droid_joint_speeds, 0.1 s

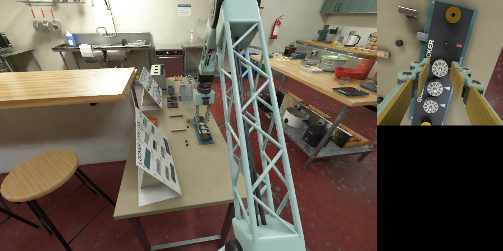R joints 27 43 93 0 43 -9, 777 -375 56, 0 0 -100, -30 -95 0, 44. Torso joints 34. Base. Head -31 36. Camera 55 165 680, 69 -41 -59, -51 -86 0

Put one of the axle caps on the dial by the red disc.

[0.00, -0.11, -0.02, 0.00, 0.12, 0.00, 0.75, 0.001, 0.000, 0.000, 0.00, 0.00, 0.00]
